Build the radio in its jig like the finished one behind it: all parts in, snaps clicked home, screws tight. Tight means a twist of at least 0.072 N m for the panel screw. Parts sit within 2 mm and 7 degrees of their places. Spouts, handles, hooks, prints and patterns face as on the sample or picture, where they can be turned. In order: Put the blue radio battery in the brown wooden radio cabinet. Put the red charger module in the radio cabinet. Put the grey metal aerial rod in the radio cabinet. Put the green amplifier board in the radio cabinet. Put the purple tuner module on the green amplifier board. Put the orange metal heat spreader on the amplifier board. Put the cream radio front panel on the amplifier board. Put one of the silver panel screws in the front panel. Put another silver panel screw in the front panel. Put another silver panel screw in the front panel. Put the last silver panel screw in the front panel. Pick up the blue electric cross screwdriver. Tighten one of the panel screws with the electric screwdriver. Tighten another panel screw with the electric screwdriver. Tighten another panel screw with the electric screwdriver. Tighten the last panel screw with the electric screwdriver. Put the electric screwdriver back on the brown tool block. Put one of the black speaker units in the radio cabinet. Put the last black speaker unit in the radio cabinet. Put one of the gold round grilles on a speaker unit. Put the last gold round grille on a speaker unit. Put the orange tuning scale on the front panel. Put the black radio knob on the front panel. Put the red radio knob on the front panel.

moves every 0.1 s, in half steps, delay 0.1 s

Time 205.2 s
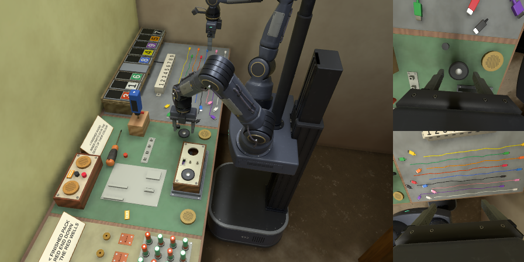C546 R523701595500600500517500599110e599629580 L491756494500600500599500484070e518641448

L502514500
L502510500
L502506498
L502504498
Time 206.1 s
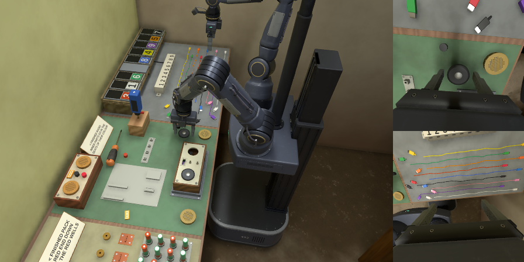C546 R523701595500600500517500599110e599629580 L491759494500600500599500484070e516642449

L502498500500500500460
hold
L502500500500500500460
L500500498500500500490
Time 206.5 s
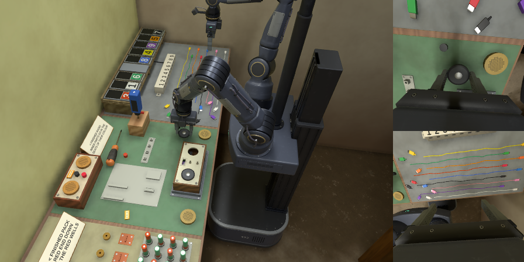C546 R523701595500600500517500599110e599629580 L491759494500600500599500484052e516642449

L500496498500500500490
L502488498500500502490
L503470494
L505450486500500500500
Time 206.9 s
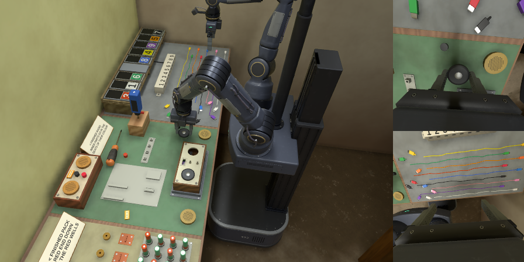C546 R523701595500600500517500599110e599629580 L491757494499600500599501484052e518640448

L511436469
L519432446
L525440426
L528454416
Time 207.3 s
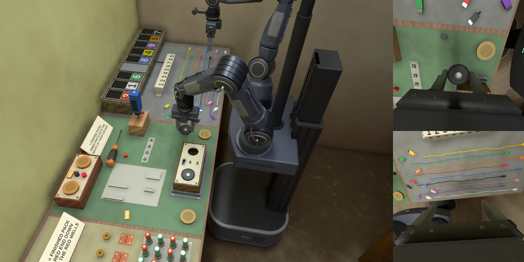C546 R523701595500600500517500599110e599629580 L493745486500600500599500484052e529636440

L529466410
L529478410
L525490422
L520500442
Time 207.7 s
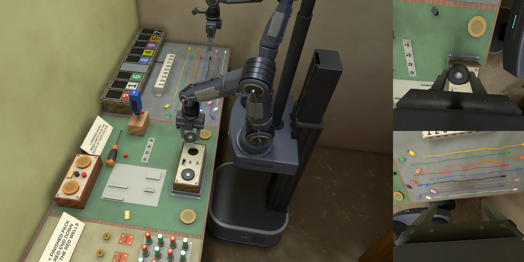C546 R523701595500600500517500599110e599629580 L500738465500600501599500484052e551631431

L512506461
L506508476
L505508488
L505506494
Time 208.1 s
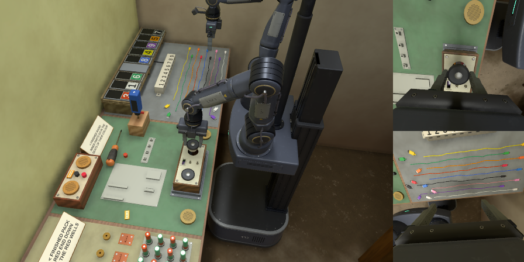C546 R523701595500600500517500599110e599629580 L501740459500600500599500484052e554631430

L502504498
hold
hold
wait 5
L502502500
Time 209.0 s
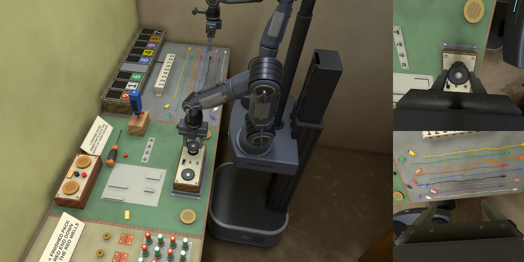C546 R523701595500600500517500599110e599629580 L501741459500600500599500484052e553631430

L502508500
L502520500
L502530500
L502528500
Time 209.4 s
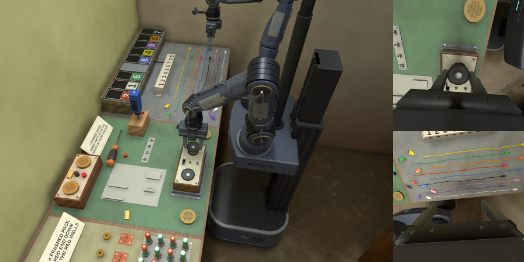C546 R523701595500600500517500599110e599629580 L501744459500600500599500484052e551631430

L502520500
L502514500
L502510500
L502506498
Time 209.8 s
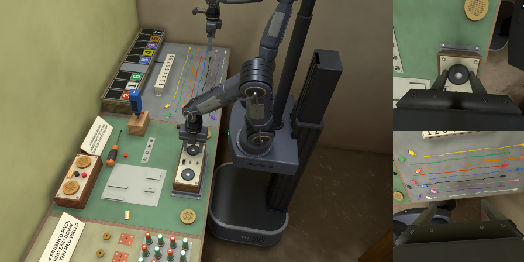C546 R523701595500600500517500599110e599629580 L502748459500600500599500484052e546632431

hold
L502500500
hold
hold
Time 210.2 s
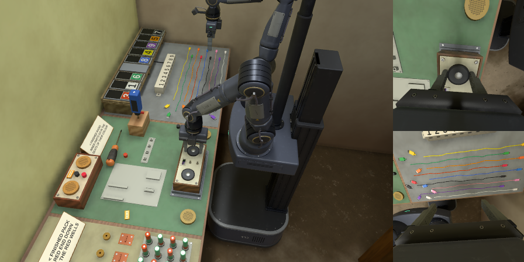C546 R523701595500600500517500599110e599629580 L502749459500600500599500484052e546632431

L502500500500500500514
hold
hold
hold
L500500500
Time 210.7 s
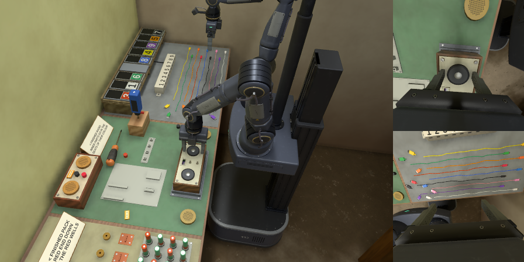C546 R523701595500600500517500599110e599629580 L502749459500600500599500484066e546632431

hold
L500492500
L500478500
L501468488500498500500
L501466470500496500500
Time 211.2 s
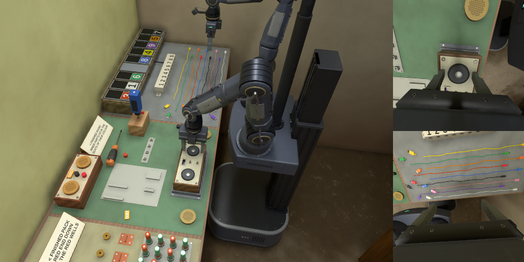C546 R523701595500600500517500599110e599629580 L501746459500600500599500484066e550631430

L499474444500492500500
L498486417500486500500
L496494399500484500500
L494502393500484500500
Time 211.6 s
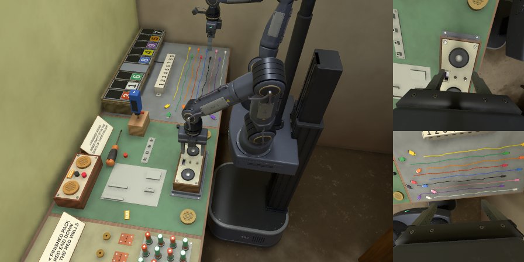C546 R523701595500600500517500599110e599629580 L501742448500600500600500491066e556630430

L494508391498482500500
L494512393498482500500
L496516395500484500500
L496520393500484500500
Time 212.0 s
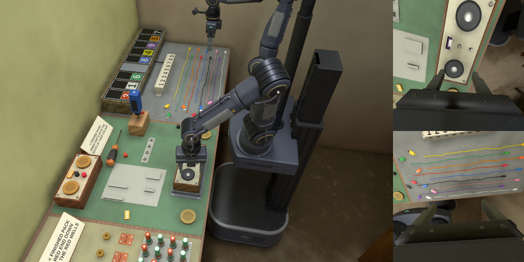C546 R523701595500600500517500599110e599629580 L499743425500600500600500503066e556631429

L496522395498484500500
L494524397498484502500
L496526413500486502500
L498526432500488500500
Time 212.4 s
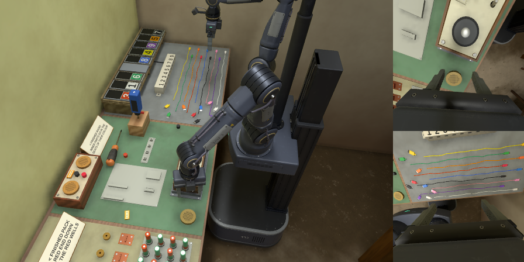C546 R523701595500600500517500599110e599629580 L498749400500600500599500516066e546635423

L498520456498492500500
L500516476
L501512488
L500506496
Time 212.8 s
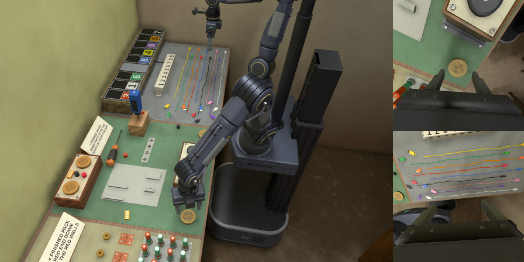C546 R523701595500600500517500599110e599629580 L497753392500600500598500521066e543638421

L500502500
hold
L502500500
hold
hold
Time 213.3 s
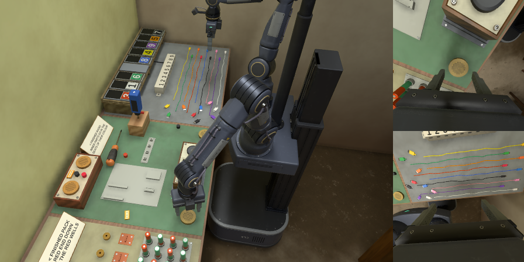C546 R523701595500600500517500599110e599629580 L497754391500600500598500521066e542638420

hold
L502500502500498500510
L502508502
L502526500500500500500
L502542498500502500500
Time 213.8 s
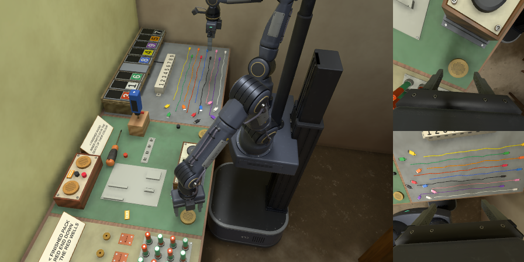C546 R523701595500600500517500599110e599629580 L497756391500600500598500522076e541638420

L502540500
L502528500
L502516500
L502510500
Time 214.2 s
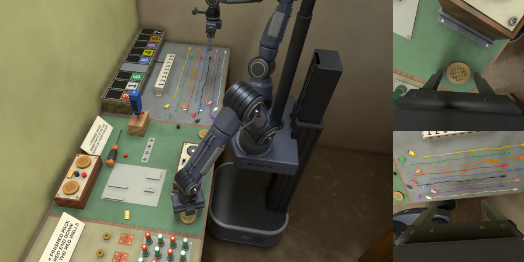C546 R523701595500600500517500599110e599629580 L497764391500600500598500521076e536642417

L500506500
L502504500
hold
hold
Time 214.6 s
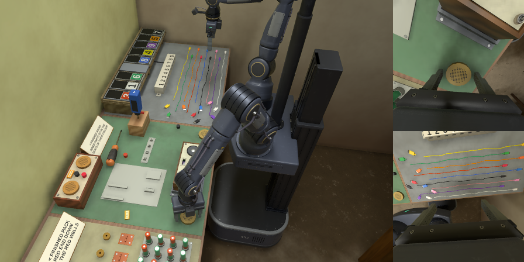C546 R523701595500600500517500599110e599629580 L497765391500600500598500521076e535643416

hold
L500498502500500500460
L500498502500500500460
L502498500500500502460
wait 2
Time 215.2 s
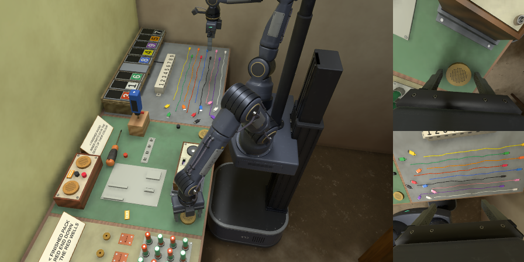C546 R523701595500600500517500599110e599629580 L497765391500600500598500521068e536643416

L500500500500500500460
L500500500500500500490
L502500500500500500490
L502496500500500500490
L502488500
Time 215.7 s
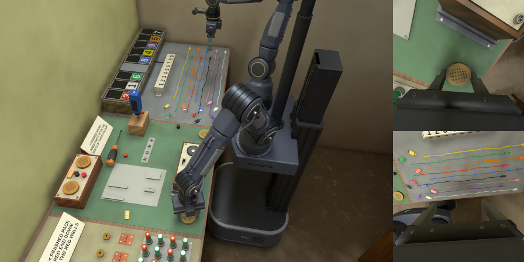C546 R523701595500600500517500599110e599629580 L497765391500600500598500521058e536643416

L501470506500496500500
L501448514500488500500
L502440524500478500500
L501446534500470500500
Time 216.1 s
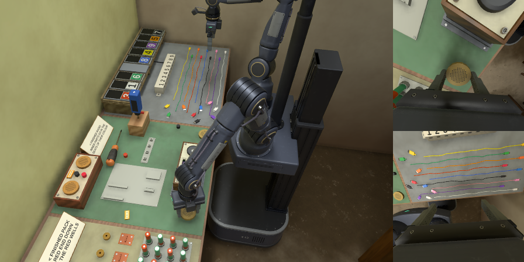C546 R523701595500600500517500599110e599629580 L497756394500600500595500530058e541638421

L500456540502464500500
L502466544502460500500
L502474542500462498500
L500478542500462500500
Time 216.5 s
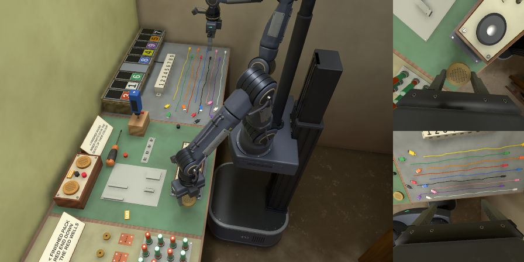C546 R523701595500600500517500599110e599629580 L497749401500600500585500552058e546634425

L500480542500460500500
L502482542500462500500
L502484544502460500500
L502488542502460500500
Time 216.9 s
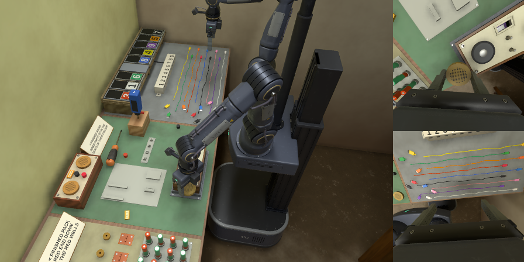C546 R523701595500600500517500599110e599629580 L497745411500600500567500574058e551632428

L500490542500462500500
L500492544500462500500
L500494542500460500500
L502496542502460500500
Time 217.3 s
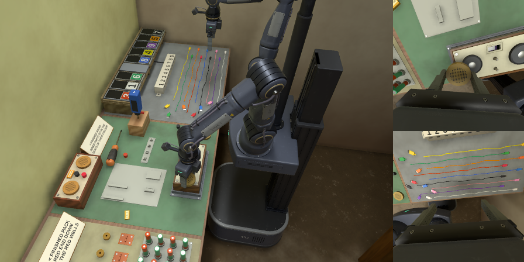C546 R523701595500600500517500599110e599629580 L497743421500600500540500592058e554631429

L502500538502464500500
L501504530500472500500
L500504520500480500500
L501504514500488500500
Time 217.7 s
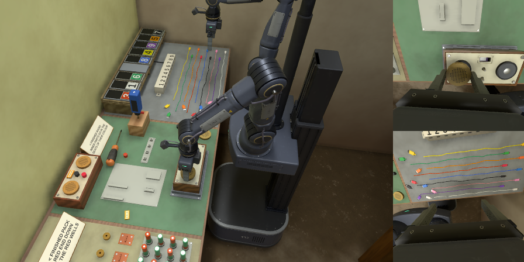C546 R523701595500600500517500599110e599629580 L497743427500600500520500598058e554631430

L501504508500494500500
L502504504
L502504502500498500500
hold
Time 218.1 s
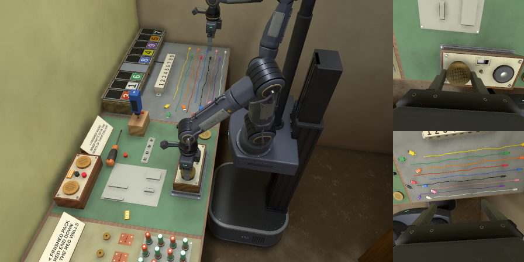C546 R523701595500600500517500599110e599629580 L497744429500600500516500599058e553631430

hold
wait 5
L502502498500500498500
L502506498500500496500
L502510500
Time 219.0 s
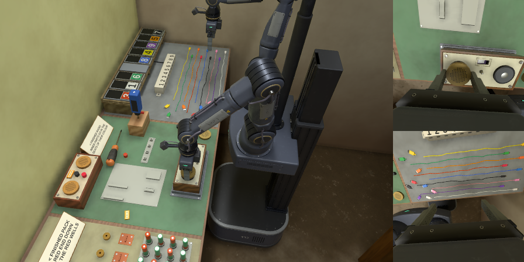C546 R523701595500600500517500599110e599629580 L497745428501600500515500599058e552631430

L502512500
L502512500
L502508500
L502506500
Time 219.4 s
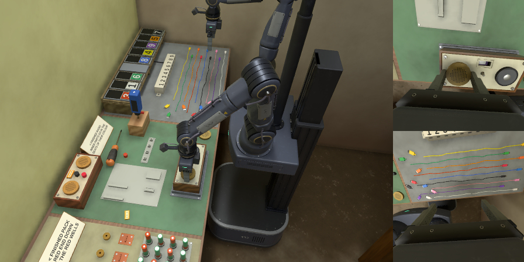C546 R523701595500600500517500599110e599629580 L497748429502600500515499599058e549632429

hold
hold
L502508498
L502514500
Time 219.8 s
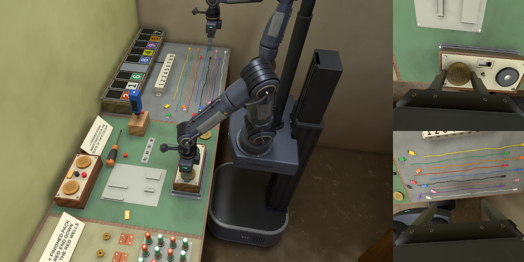C546 R523701595500600500517500599110e599629580 L497748429502600500515500599058e549632429

L502518500
L502522500
L502524500
hold
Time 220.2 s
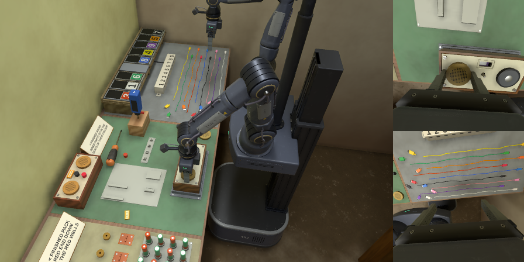C546 R524701595500600500517500599110e599629580 L497749428501600500515500599058e548632429

hold
L502516500
L502510500
L502506500
L502502500
hold
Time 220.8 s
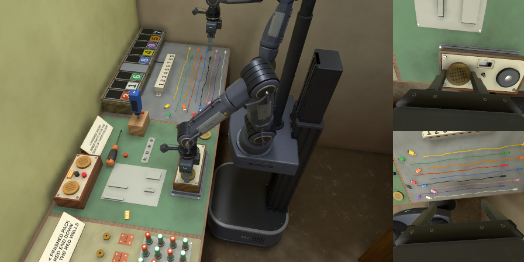C546 R523701595500600500517500599110e599629580 L497749428501600500516500599058e549632429

hold
L502500500500500500500
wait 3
L502500500500500500510
hold
hold
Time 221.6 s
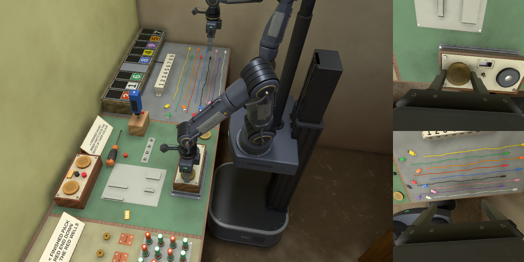C546 R523701595500600500517500599110e599629580 L497749428501600500516500599061e549632429

hold
L500498500
L502484500
L504468500
L507462515500498500500
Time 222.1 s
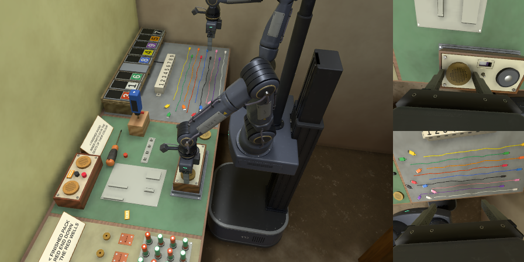C546 R523701595500600500517500599110e599629580 L497747428502600500515500599068e552631430

L511466537500494500500
L518478566500492500500
L526490589500490500500
L528498603500488500500
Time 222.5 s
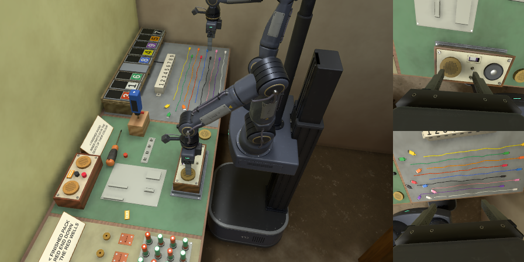C546 R523701595500600500517500599110e599629580 L499741436501600500512500599068e556630430

L530504609502486500500
L530512607502486500500
L528516605502486500500
L528518605502486502500
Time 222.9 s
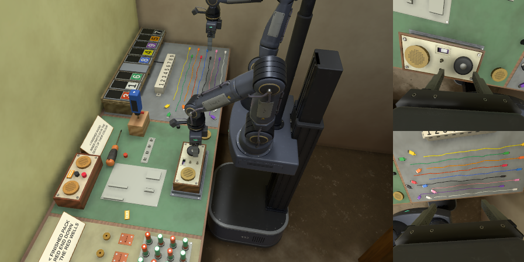C546 R523701595500600500517500599110e599629580 L506742461501600499501501600068e553630432

L530520605502486502500
L530524605502486500500
L528528603502486500500
L522528584502490500500
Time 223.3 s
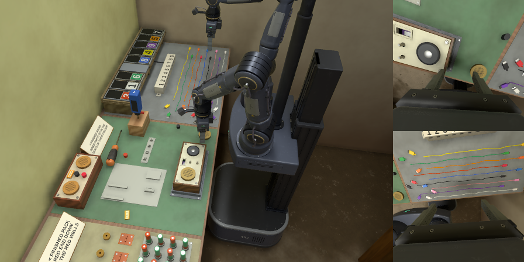C546 R523701595500600500517500599110e599629580 L512747484500600500491500600068e540631442

L518528566502492500500
L512522541502494500500
L506518523
L503512510
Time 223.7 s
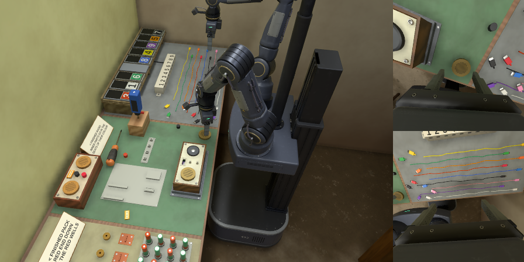C546 R523701595500600500517500599110e599629580 L515752496500600500486500599068e533632451

L502506502
L502502500
L502500498500498500500
L502500498
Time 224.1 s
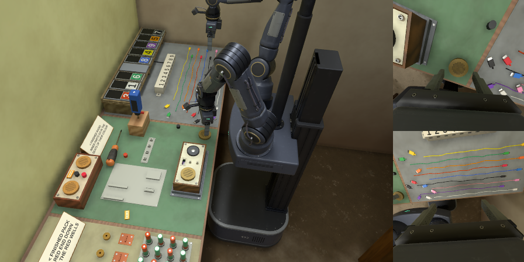C546 R523701595500600500517500599110e599629580 L515754497500600500486500599068e531633453

hold
hold
L500502500500500500508
L502508500
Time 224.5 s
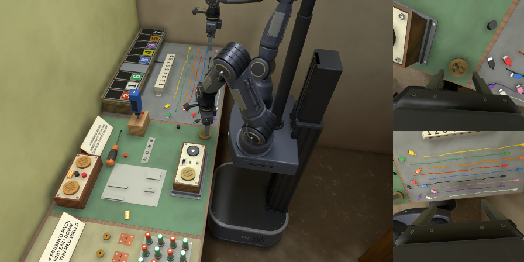C546 R523701595500600500517500599110e599629580 L515754497500600500485500599068e531633453

L502526500
L504542498
L504540498
L502528498
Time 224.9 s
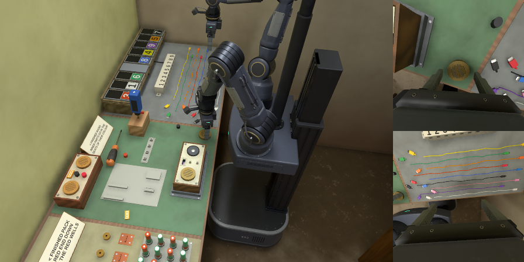C546 R523701595500600500517500599110e599629580 L515761497500600500485500599076e527634458

L502518498
L500512500
L502506500
L502504500
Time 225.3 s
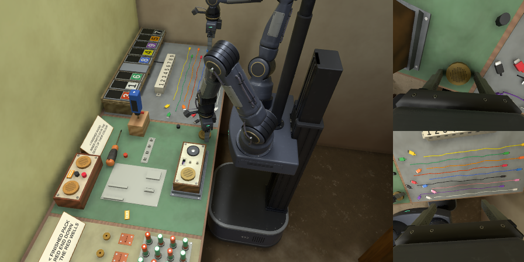C546 R523701595500600500517500599110e599629580 L515765498500600500485500599076e524636463

hold
L500500498
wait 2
L502498498500500500460
L502498498500500500460
L502500498500500500460
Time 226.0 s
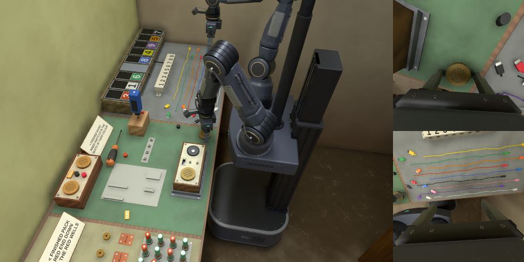C546 R523701595500600500517500599110e599629580 L515765497500600500485500599076e523636463

hold
hold
L502498500500500502460
L502496500500500502490
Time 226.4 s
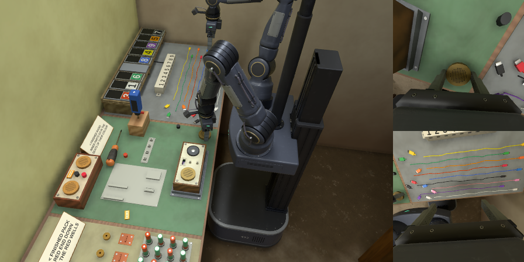C546 R523701595500600500517500599110e599629580 L515765498500600500485500599058e524636463

L502490498500500500490
L500480496500500500490
L497460490
L494440477500504500500
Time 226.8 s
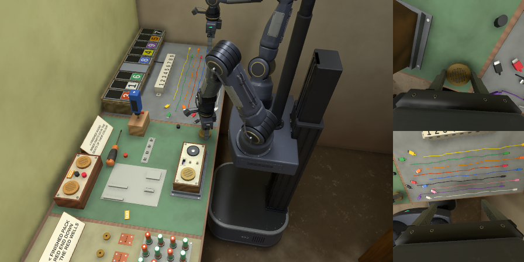C546 R523701595500600500517500599110e599629580 L515760497500600500485500599058e527634458

L486432453500512500500
L476434431500516500500
L472444415500518500500
L469458409500522500500
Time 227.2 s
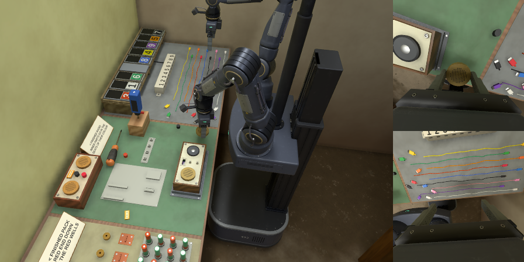C546 R523701595500600500517500599110e599629580 L510747484500600500495500600058e541631440

L467470404500524500500
L469482409498522500500
L473494421498518500500
L480502440498514500500
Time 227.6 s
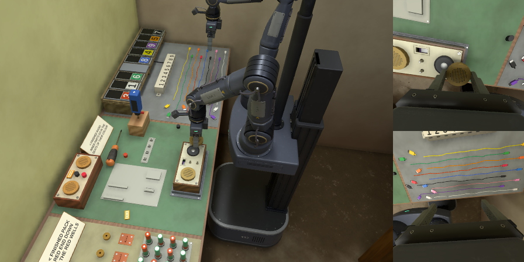C546 R523701595500600500517500599110e599629580 L504742465500600501511499599058e551630432

L485506462
L494508481498504502500
L499508492
L500506496500502500500
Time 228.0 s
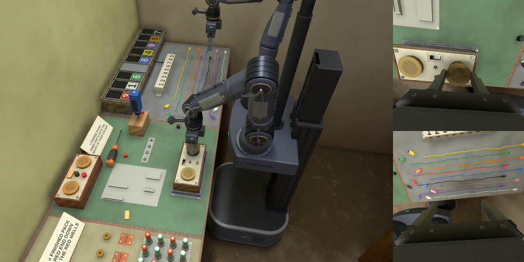C546 R523701595500600500517500599110e599629580 L501744459500600500515500599058e551631432

hold
hold
hold
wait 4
L502504500500500498500
